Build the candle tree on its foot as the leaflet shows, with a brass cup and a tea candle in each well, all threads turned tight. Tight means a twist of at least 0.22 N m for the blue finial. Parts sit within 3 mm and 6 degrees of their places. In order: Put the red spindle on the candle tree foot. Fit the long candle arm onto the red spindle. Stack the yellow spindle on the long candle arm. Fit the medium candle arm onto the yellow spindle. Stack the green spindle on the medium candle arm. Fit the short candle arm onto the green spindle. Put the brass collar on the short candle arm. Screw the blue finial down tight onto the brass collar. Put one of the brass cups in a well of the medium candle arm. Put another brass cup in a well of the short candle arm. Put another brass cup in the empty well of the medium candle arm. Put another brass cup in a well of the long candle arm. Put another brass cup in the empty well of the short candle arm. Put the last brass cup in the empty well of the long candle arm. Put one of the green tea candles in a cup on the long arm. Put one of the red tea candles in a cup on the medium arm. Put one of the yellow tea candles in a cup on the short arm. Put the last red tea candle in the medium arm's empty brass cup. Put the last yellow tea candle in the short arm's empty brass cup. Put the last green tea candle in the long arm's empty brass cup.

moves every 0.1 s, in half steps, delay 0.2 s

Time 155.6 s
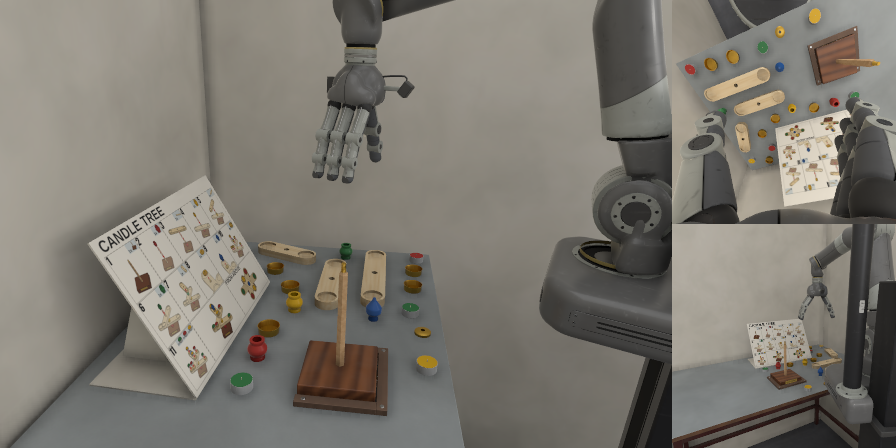C520 R515550474500600500451500413153t500408676i530590678m500590678r470590678e609464450

hold
R500494500
R500482500e500482500
R500466500e500464500
R500454500e500456500
R500448500e502458501
R500452500e502460501
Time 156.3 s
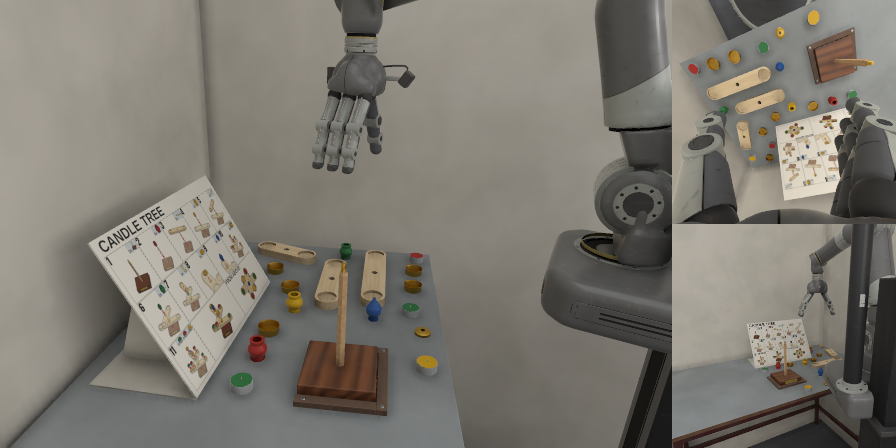C520 R515544474500600500451500413153t500408676i530590678m500590678r470590678e609460450

R502460501e500460500
R500464500e498460499
R500468500e498460499
R500482500e497470501
hold
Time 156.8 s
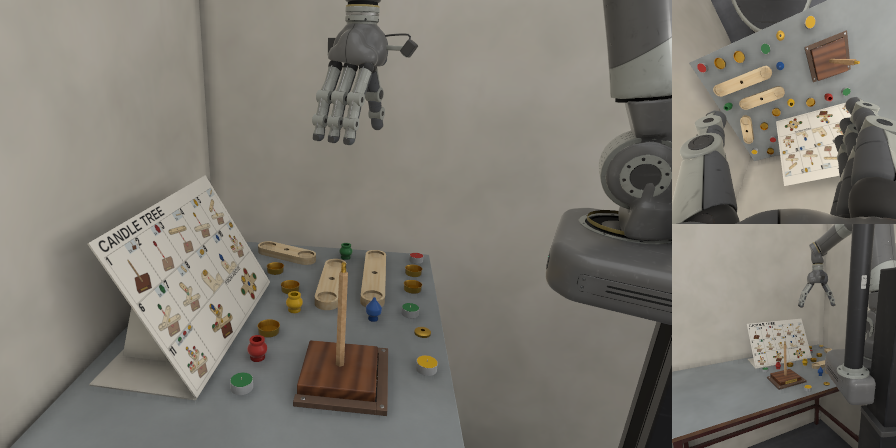C520 R515532474500600500451500413153t500408676i530590678m500590678r470590678e610449450

hold
hold
hold
hold
B495500503
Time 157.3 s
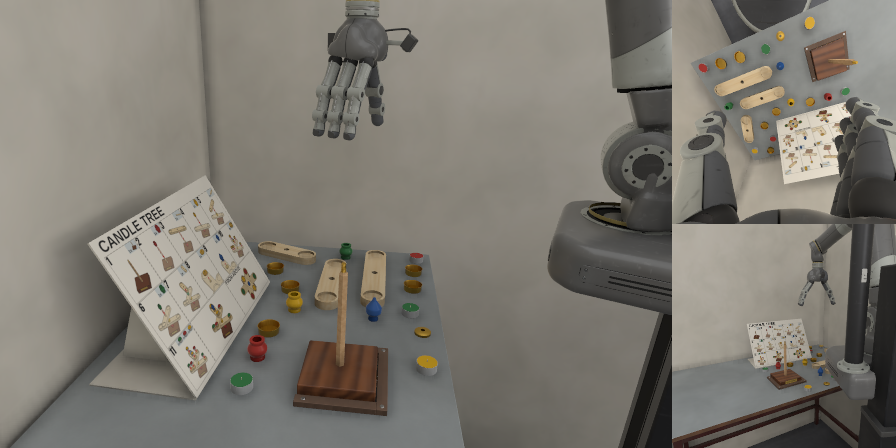C520 R515531474500600500451500413153t500408676i530590678m500590678r470590678e609445450

B483500512
B468499524
B456499533
B449498536
R502500501 B448498538
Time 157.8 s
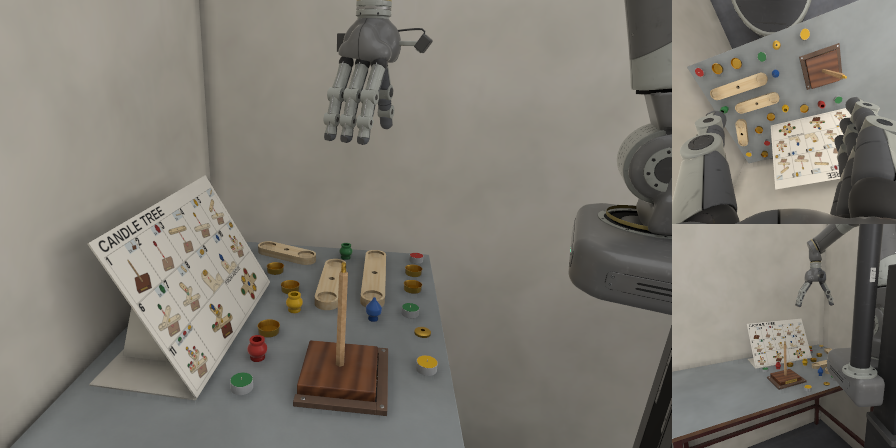C520 R521531463500600500455500411153t500408676i530590678m500590678r470590678e615445446

B454499533
B465499525
B479500516
R494502505 B495500501
B509500486
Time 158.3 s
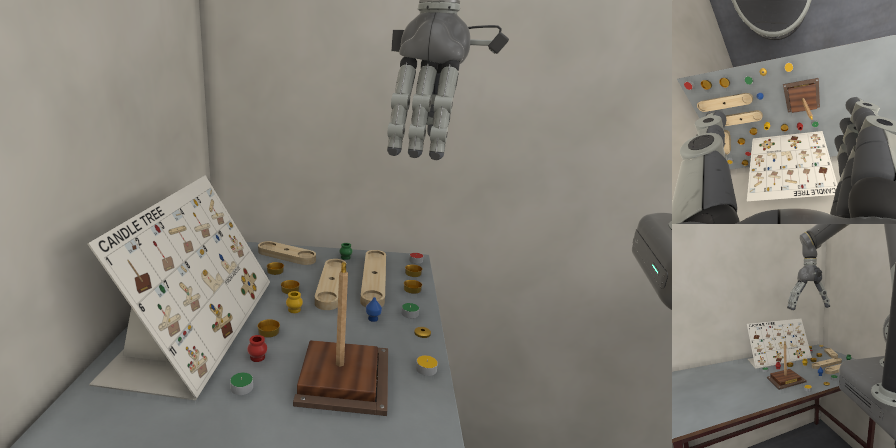C520 R541530436500600500466500406153t500408676i530590678m500590678r470590678e637445430

B519499472
B528499458
R499500504 B535498447
B541498437
B544497432
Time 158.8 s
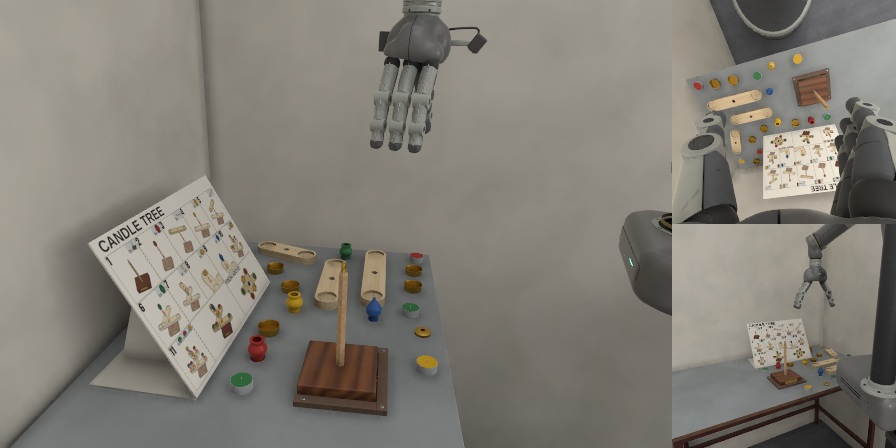C520 R535530453500600500457500410153t500408676i530590678m500590678r470590678e632445435

R501500503 B545497431
B543497434
B539498440
B533498450
B525499462
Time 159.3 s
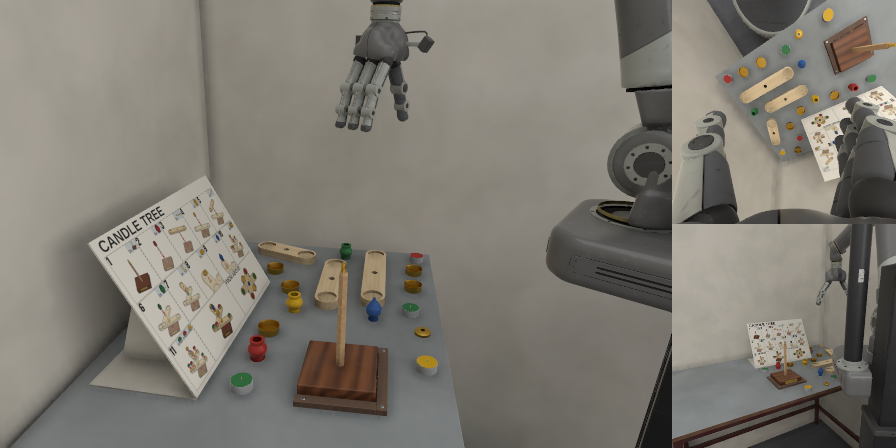C520 R527531500500600500435500424153t500408676i530590678m500590678r470590678e617445457

R501498496 B515499477
B506499491
R500498494
hold
hold
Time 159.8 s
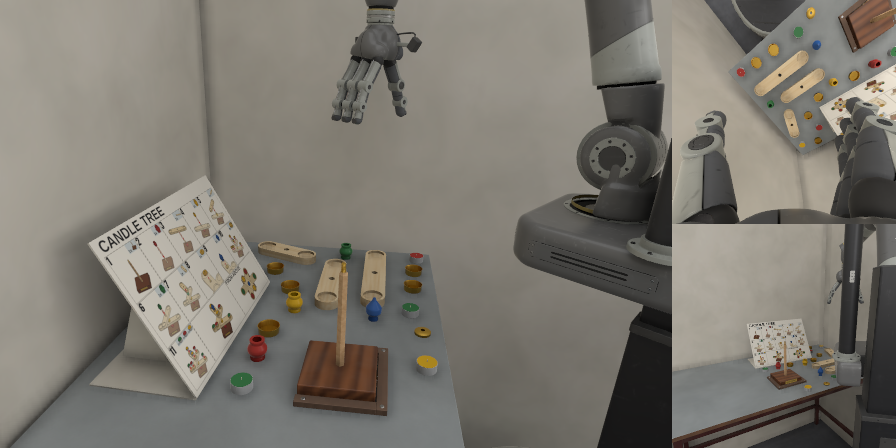C520 R527531518500600500428500430153t500408676i530590678m500590678r470590678e611445469

R500502500t500501500i500499500m500499500r500499500
R494506492503502503500t500509500i500491500m500491500r500491500
R487514481506506508500t500512500i500488500m500488500r500488500
R479530466510508509500t500511499i500489499m500489499r500489499
R470542455512508510500t500508499i500490499m500490499r500490499
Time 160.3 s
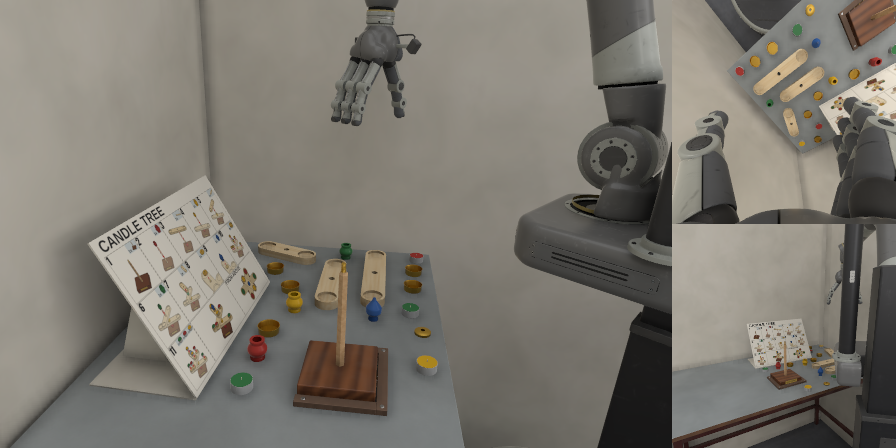C520 R526532517498600502427500431148t500413677i530584679m500584679r470584679e611445468

R464548447512508510500t500507500i500489500m500489500r500489500
R462550440510508509500t500506500i500488500m500488500r500488500
R461552438510508509500t500507500i500488500m500488500r500488500
R459554437510506509500t500507500i500488500m500488500r500488500
R459554437508506509500t500508499i500488500m500488500r500488500
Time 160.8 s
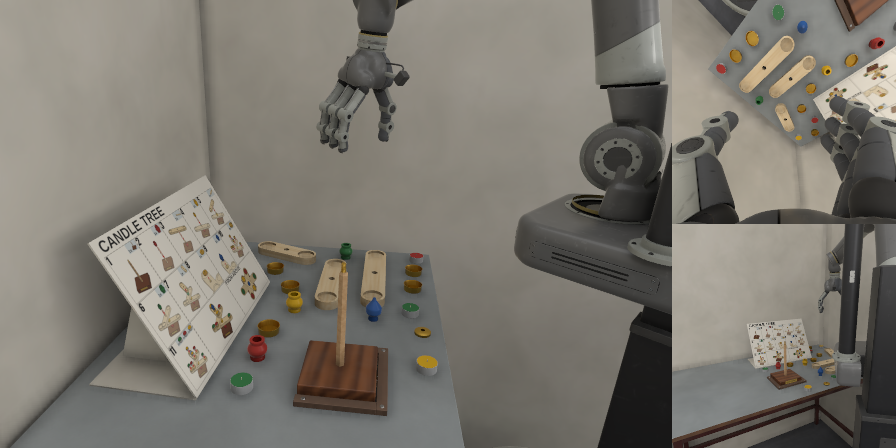C520 R517544503491599512422500438118t500425676i530566678m500566678r470566678e612444464

R461554438508506509500t500509499i500488500m500488500r500488500
R462554440508506509500t500510499i500488500m500488500r500488500
R461552438508504509500t500510500i500488500m500488500r500488500
R461552438508504507500t500511500i500488500m500488500r500488500
R461554438508506507500t500511500i500488500m500488500r500488500
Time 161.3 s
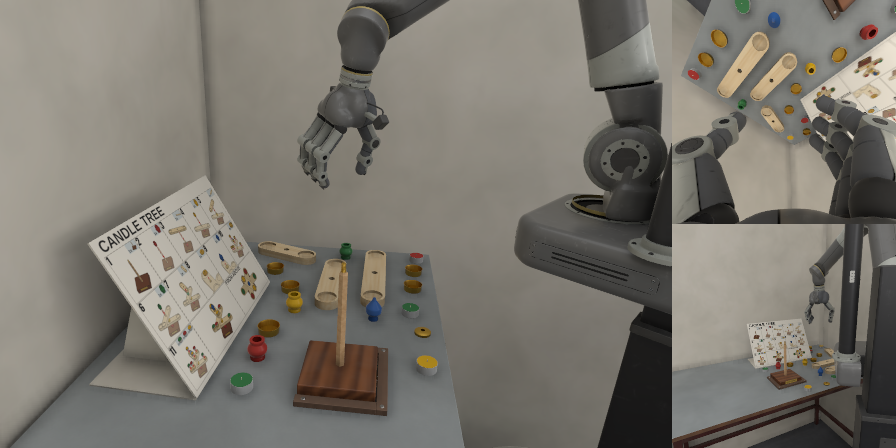C520 R505559487485597521418499443088t500437676i530548678m500548678r470548678e604446463

R461554438508506507500t500511500i500489500m500489500r500489500
R460552440508506507500t500512500i500495500m500495500r500495500
R462552440508506507500t500512500i500496500m500496500r500496500
R463552438508506507500t500512500
R461552438510504509500t500503500i500499500m500499500r500499500
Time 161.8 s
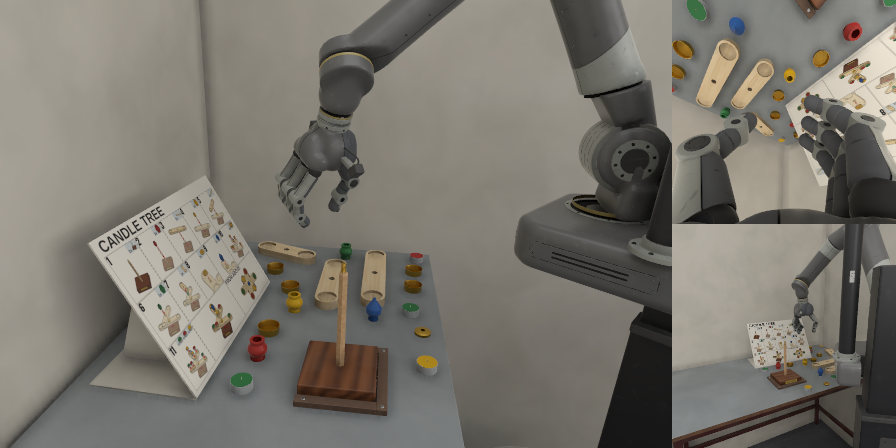C520 R494574470481594529415499448059t500452676i530534678m500534678r470534678e589452461

R461554438510506507500t500507499i500495499m500495499r500495499
R463554438510506507500t500503500i500499500m500499500r500499500
R462554440510506507500t500505500i500501500m500501500r500501500
R464556441510506507500i500501500m500501500r500501500
R465560443510506507500t500512497i500494499m500494499r500494499
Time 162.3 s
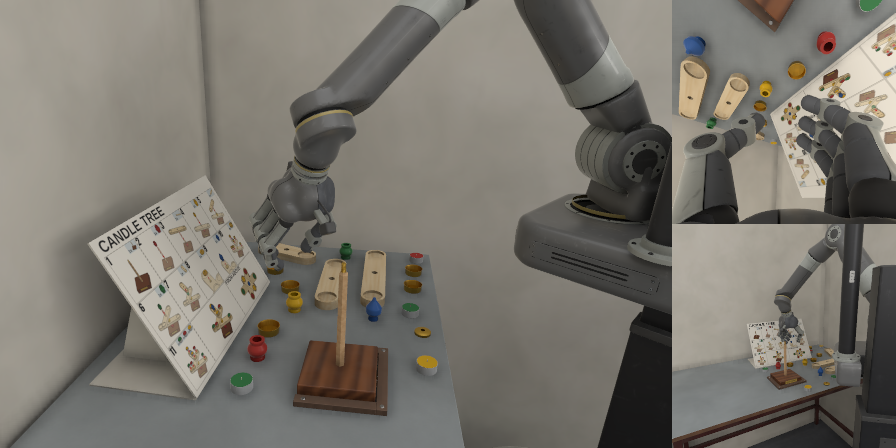C520 R483589453478589539412499453046t500462675i530531678m500531678r470531678e572462450

R466564448510506507500t500502500i500501500m500501500r500501500
R469566453511506505500
R474564461509504505500
R480558471506504506500
R488544484
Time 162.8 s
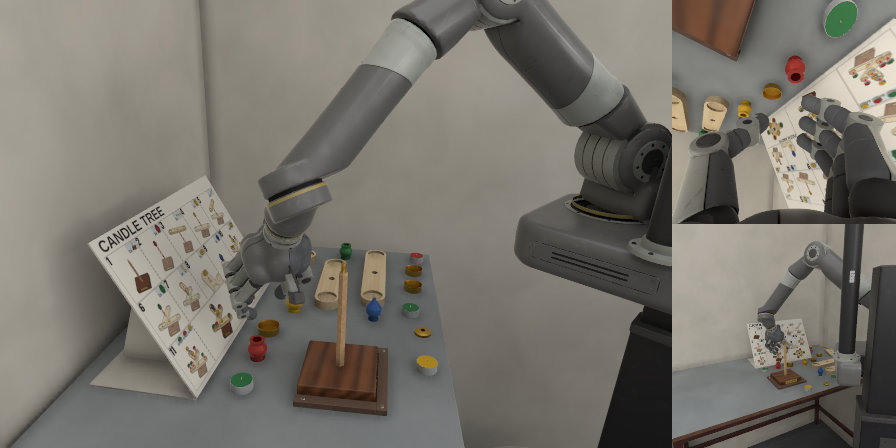C520 R474606438476584549409498459042t500467675i530532678m500532678r470532678e557478435

R496530492501500503500
R500514500
hold
R500498500500500500500
hold
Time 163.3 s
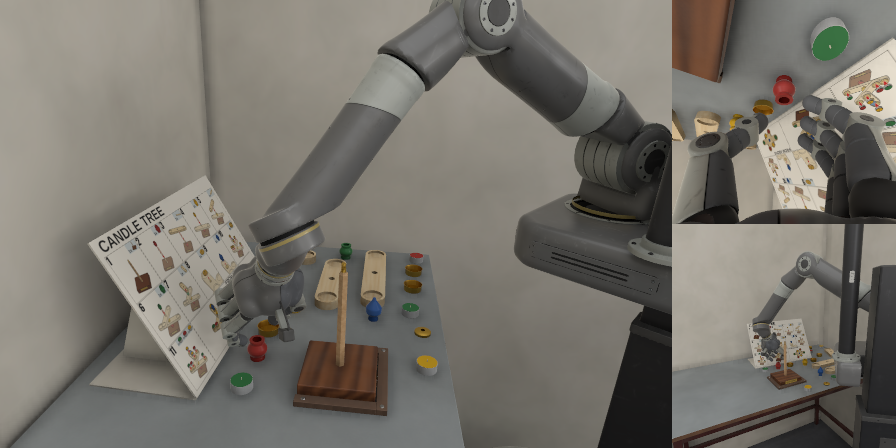C520 R471615435475582552408497461043t500466675i530533678m500533678r470533678e551488428

hold
hold
R500514500
R500528500
R500538500
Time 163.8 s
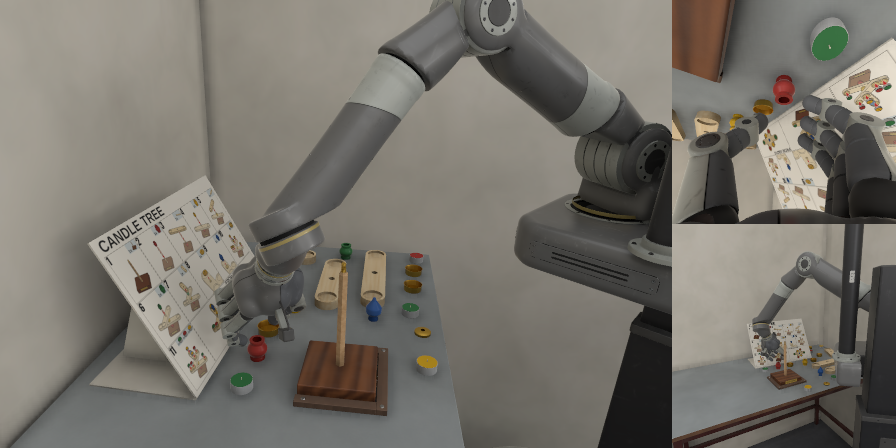C520 R471615435475582552408497461043t500466676i530533678m500533678r470533678e551488428

R500538500t500503500i500496500m500496500r500496500
R500532500t500511500i500489500m500489500r500489500
R500522500i500489500m500489500r500489500
R500510500t500507498i500497499m500497499r500497499
Rt500502500i500498500m500498500r500498500
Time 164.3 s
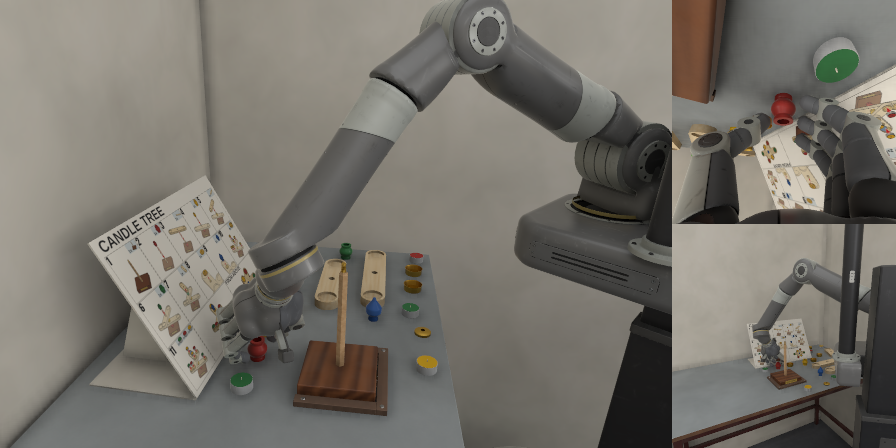C520 R471625435476582552408497461032t500471676i530526678m500526678r470526678e548494427

Rt500505499i500498500m500497500r500498500
Rt500512497i500493499m500493499r500493499
Rt500512496i500493498m500493498r500493498
Rt500511496i500494498m500491497r500494498
Rt500507497i500497499r500497499
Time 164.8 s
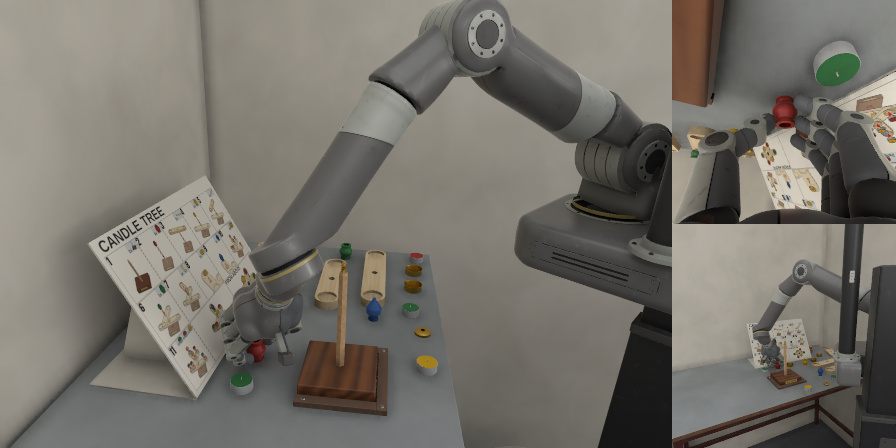C520 R471626435475582552408497461022t500479675i530520677m500524678r470520677e548495426

Rt500504499i500499500r500499500
R500498500t500502500i500501501m500490498r500501501
R500478500i500502501m500491498r500502501
R502454501t500502500m500492498
R511428499t500502500i500502501m500493498r500502501
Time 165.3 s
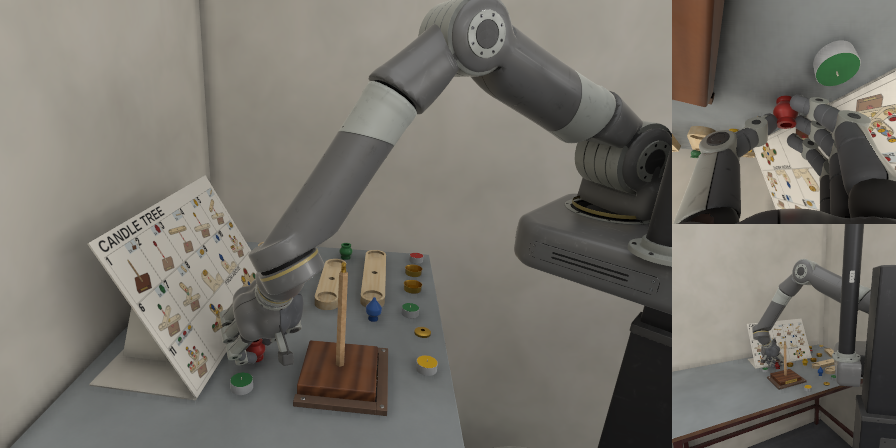C520 R471625435475582552408497461022t500479675i530517676m500524678r470517676e548495426

R522410496t500501500i500502501m500495499r500502501
R534402492
R543402488
R546404487500502500500t500501499i500501500r500501500
R548404488m500496498
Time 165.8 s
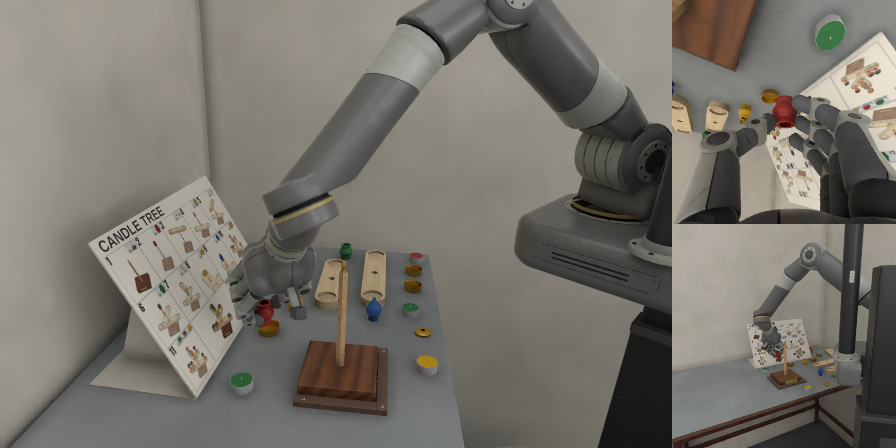C520 R477603433475582551408497460023t500478676i530519677m500524679r470519677e557480429

R553406485501504498500i500501500r500501500
R558412480t500502499
R566418475t500505499i500499500m500495499r500499500
R573426472t500509497i500497499m500493498r500497499
R573440472502504501500t500512496i500495498m500491497r500495498
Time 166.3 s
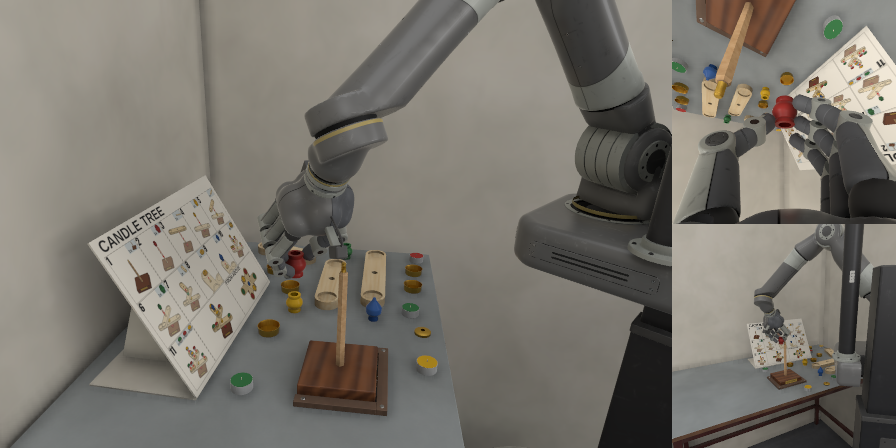C520 R492577429475582551408496462023t500477675i530520677m500523678r470520677e575462432

R567456473t500509497i500497499r500497499
R548474479501504498500t500507498m500491498
R531490487501506498500t500504499m500491498
R514510494t500502500i500501501m500492499r500501501
R503524497t500499500i500503501m500494498r500503501
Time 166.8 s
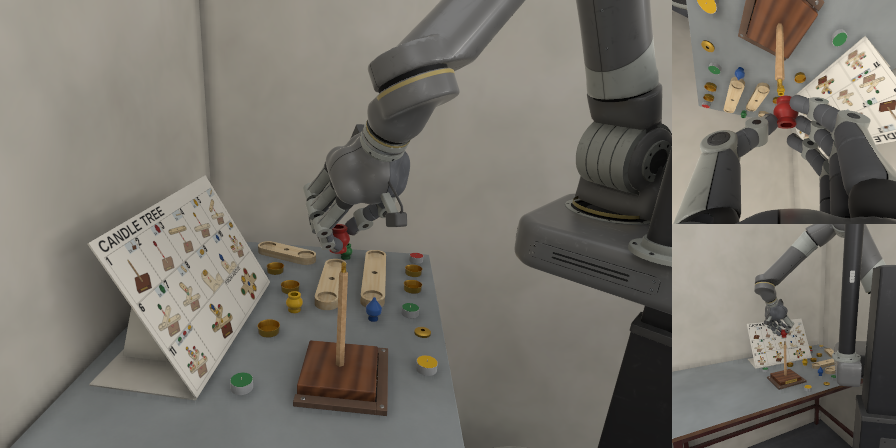C520 R508564422476582552407495464022t500480675i530516676m500525679r470516676e591452434

R501518498t500499500i500503501r500503501
Rm500495498
hold
hold
hold
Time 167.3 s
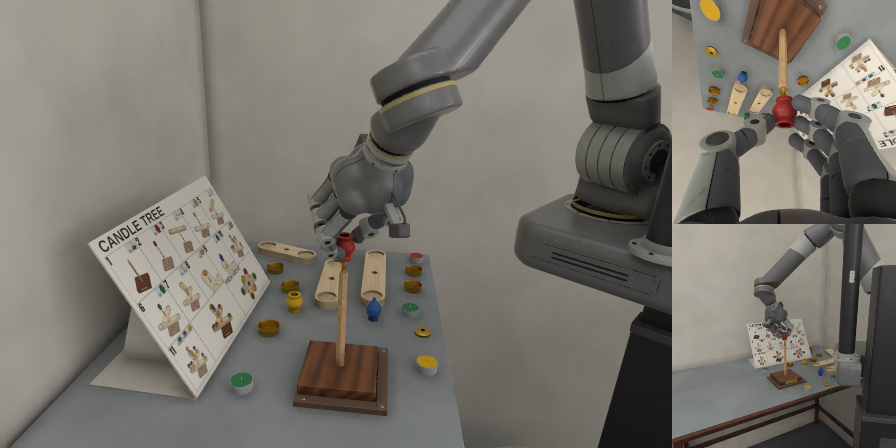C520 R510567422477582553406496465023t500477676i530519677m500523678r470519677e590453433

Rt500503499
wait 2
R502510501501500498500
R502520501
R500528500503500499500
R500530500
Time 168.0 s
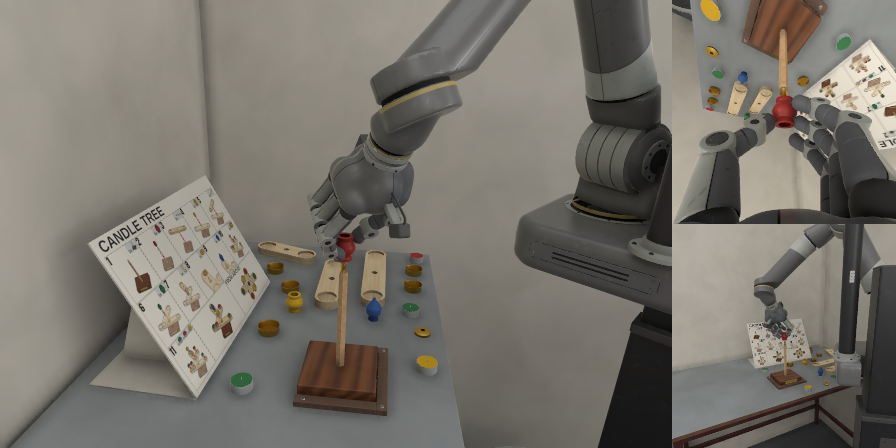C520 R510568422477582553406497465023t500477675i530519677m500523678r470519677e589453433

R500530500
R502530501
R502540501
R500554500
R500570500
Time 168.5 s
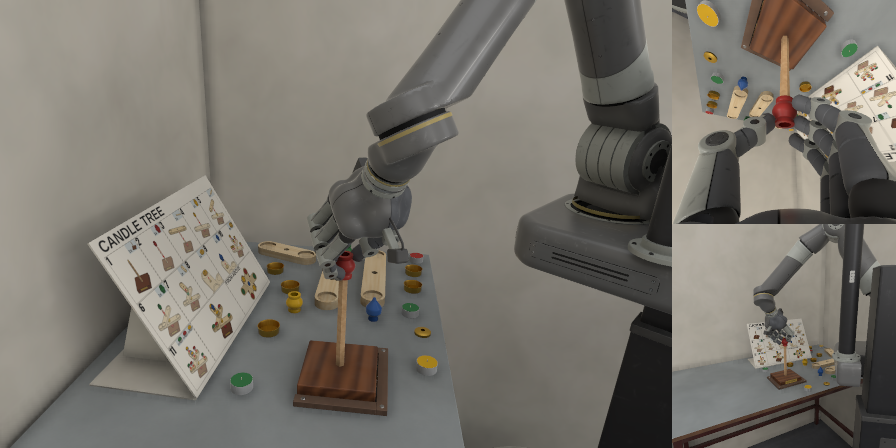C520 R510576422478581554406498465023t500477675i530519677m500523678r470519677e585456431

R500580500
R500582500t500503499m500495499
R500582500t500504499
R500582500t500505499i500499500r500499500
R502580501m500494499
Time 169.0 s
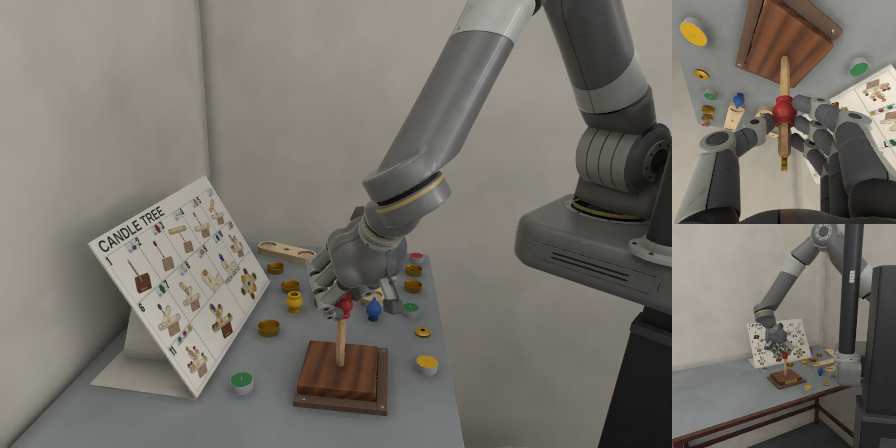C520 R510596422478581554406498465023t500477675i530519677m500523678r470519677e575465425

R502566501t500505499m500494498
R500548500i500499500r500499500
R500532500t500503499m500494498
R500520500t500501499i500501500m500495498r500501500
R500510500t500501500m500495499
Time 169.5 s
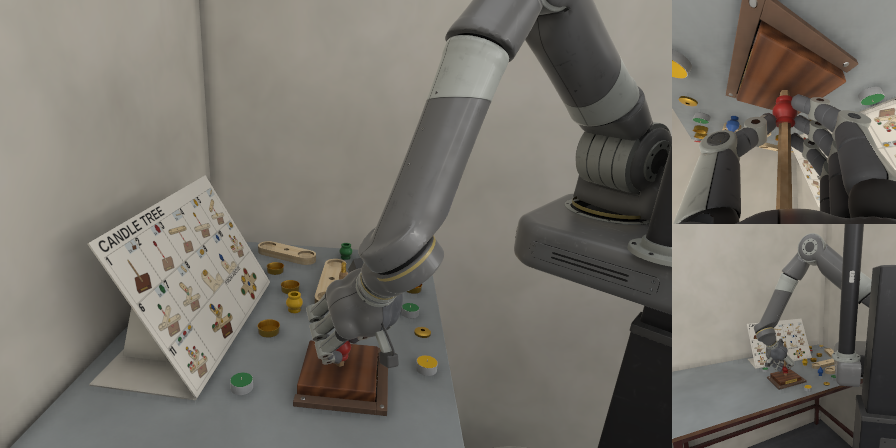C520 R510616422478581554406498465022t500478676i530518677m500523679r470518677e565476419

hold
R502500501498500499500m500496499
hold
Rm500497499
Rt500501500m500499500
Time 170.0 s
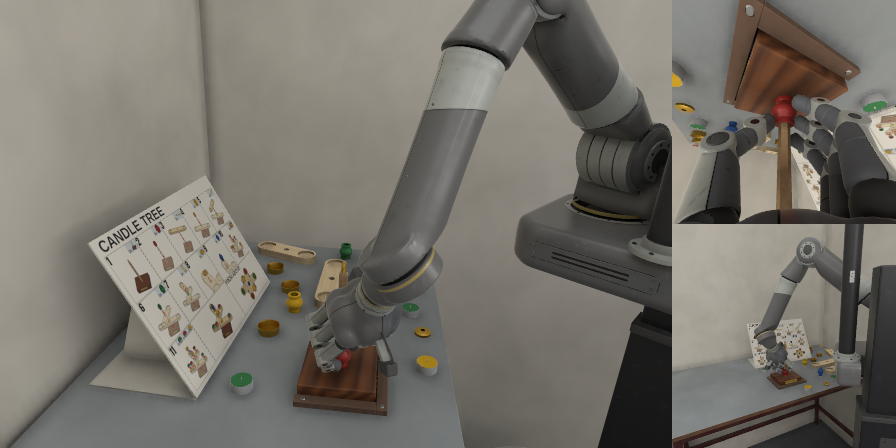C520 R510618422478582554406498465023t500477676i530519677m500523679r470519677e564477418

R500500500500498500500t500499500i500501500m500501500r500501500
Rt500497500i500502500m500502500r500502500
R500500500500500500500t500496500i500504500m500503500r500504500
R500490500t500495500i500505500m500504500r500505500
R501480498t500493500i500508501m500505500r500508501
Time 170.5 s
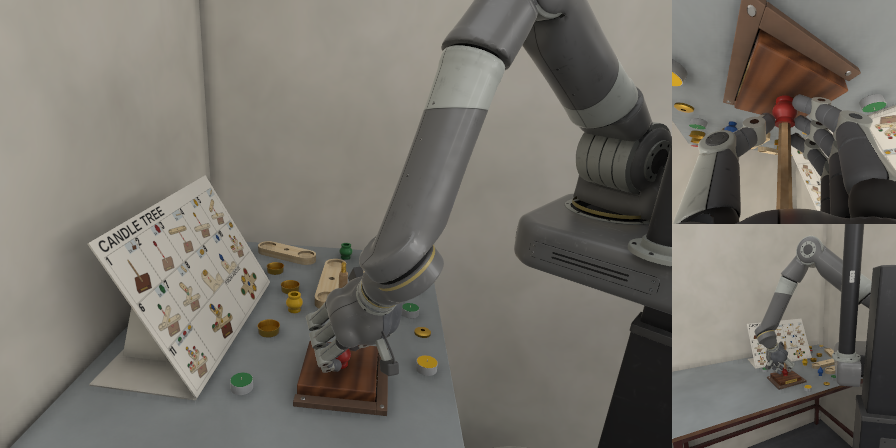C520 R510618422478582553407498464026t500475676i530520677m500525679r470520677e564477418

R502474488500502500500t500495500
R500472473498502499500i500505500m500502499r500505500
R499466448496504499500
R499458429495506496500t500497500i500504500m500502500r500504500
R500450418491508495500t500489500i500512500m500511500r500512500
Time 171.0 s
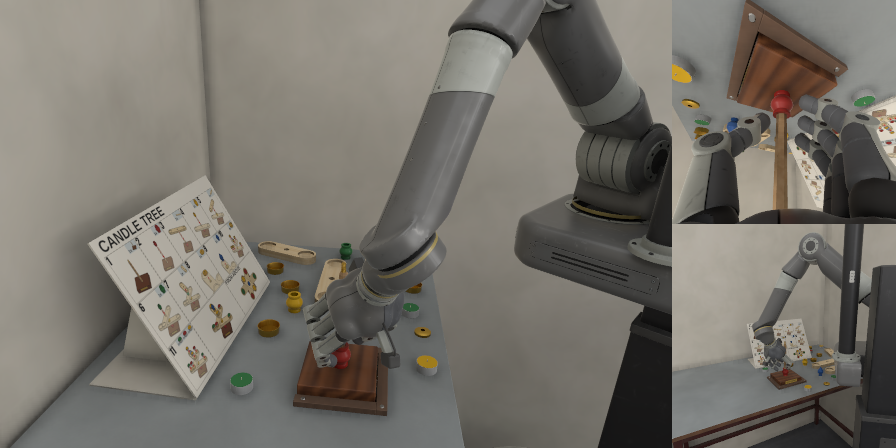C520 R510612417479582552406497466038t500469676i530528678m500529678r470528678e566475419

R500442420489508496500t500484499i500516500m500516500r500516500
R501434437487510496500t500486500
R502426461483514495500
R500424500481516494500t500496500
R499424537479516494500
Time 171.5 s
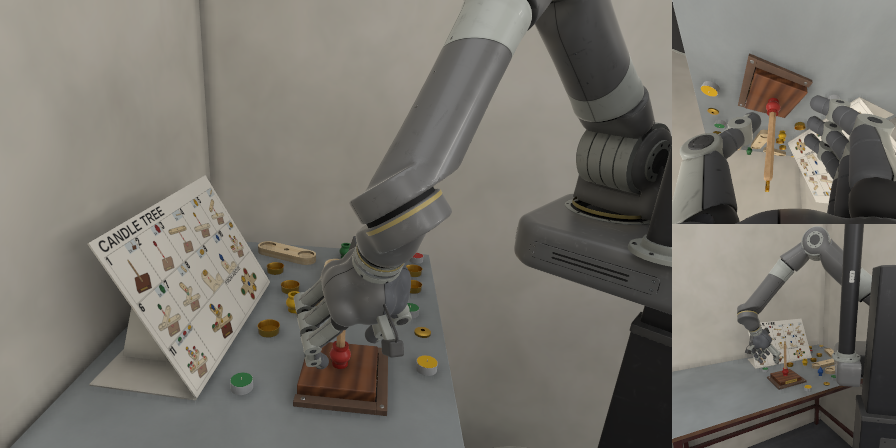C520 R510596397486588545403498474066t500455676i530544678m500544678r470544678e570471419

R500430567479516494500
R501436584478516495500
R502446595480516496500
R503454599482514497500
R503462599484514497500
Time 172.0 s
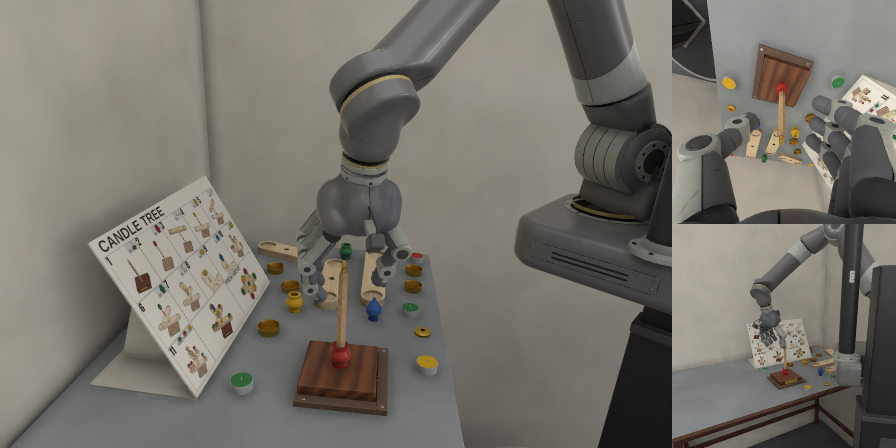C520 R511577411495596528401498489070t500452676i530545678m500545678r470545678e580458437

R504468602486512498500
R508478603489510496500
R514490605490510497500
R518514598494506500500
R522534591
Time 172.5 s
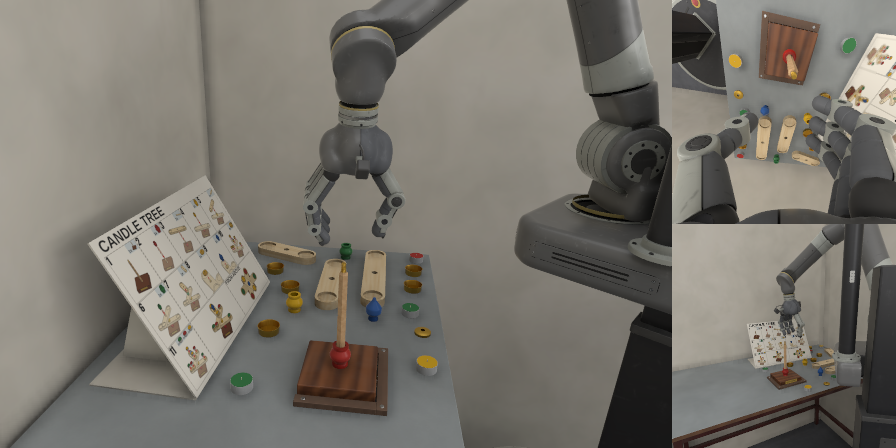C520 R512569439499599515400499500070t500452676i530545678m500545678r470545678e593449451

R528554580503500499500
R528568572504498499500
R528572572
R528566573
R524562577498502499500
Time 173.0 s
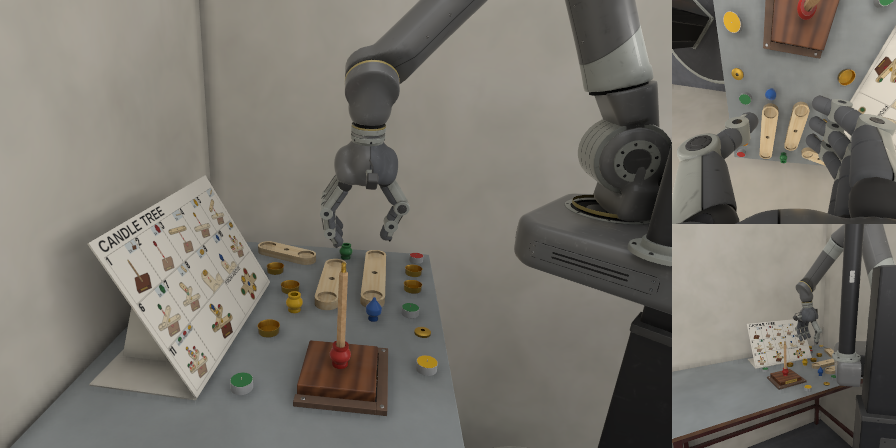C520 R519582462500599514400500501070t500452676i530545678m500546678r470545678e595449458

R523562580496504501500
R519564579493506502500
R521568575491508501500
R519572573491508501500
R519574569489508501500
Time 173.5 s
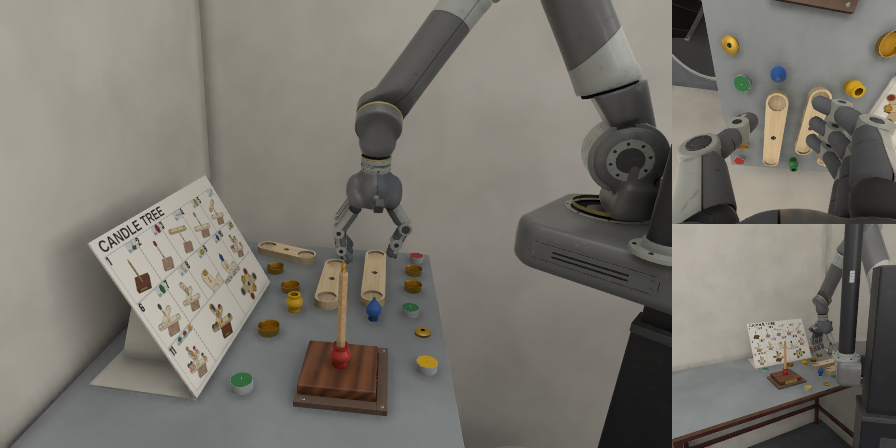C520 R526600483500600510400500504070t500452676i530545678m500546678r470545678e587453467

R517572562489506501500
R515566553491506501500
R508552534
R504536516499502502500
R503518505
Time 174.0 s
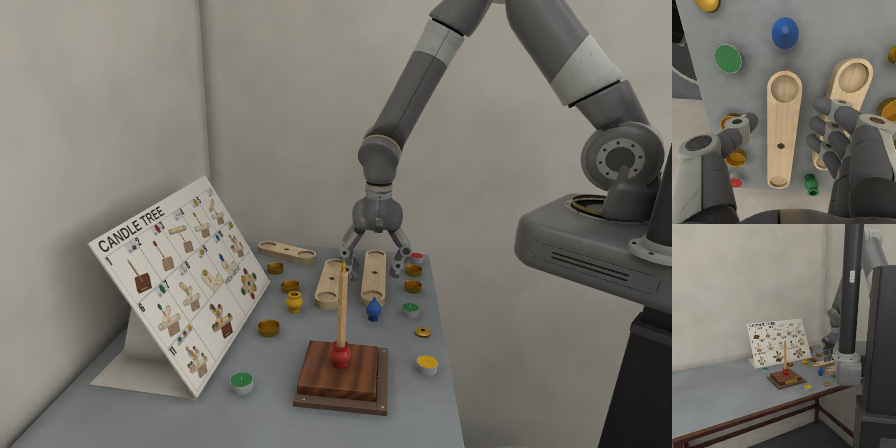C520 R530620500501600500401500511070t500452676i530545678m500546678r470545678e578464485

R501504503
R500500500500500500500
hold
hold
hold
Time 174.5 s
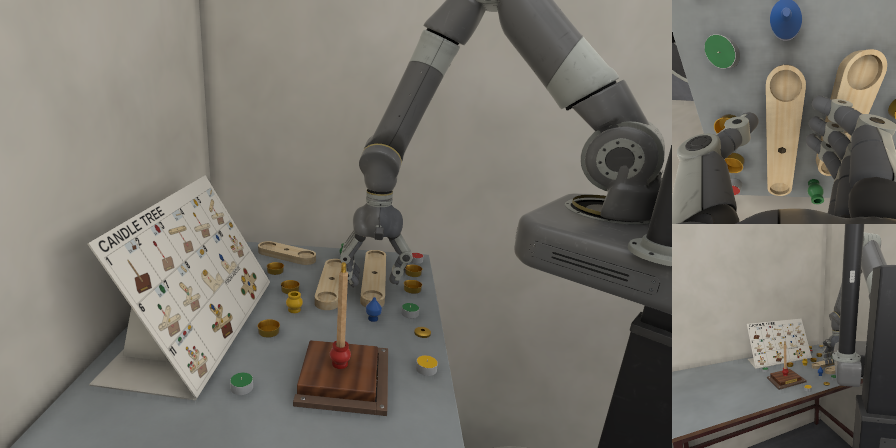C520 R530624501500600500401500512070t500452676i530545678m500546678r470545678e575467489

R500516500
R500532500t500504500i500496500m500496500r500496500
R500534500t500511500i500489500m500489500r500489500
R500526500t500508499i500496500m500496500r500496500
R500514500t500502500i500498500m500498500r500498500
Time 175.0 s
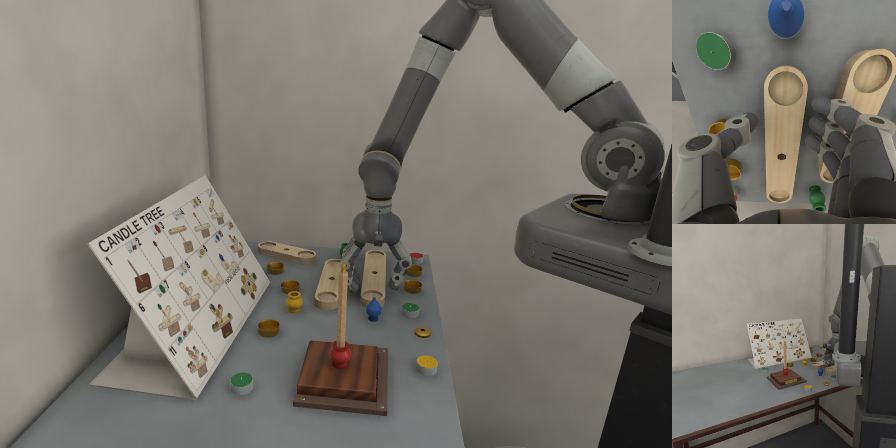C520 R530628501500600500401500512067t500454676i530543678m500544678r470543678e573470489

Rt500502500i500499500m500499500r500499500
Rt500514497i500492499m500492499r500492499
Rt500526493i500486497m500486497r500486497
Rt500530490i500484496m500484496r500484496
Rr500485497
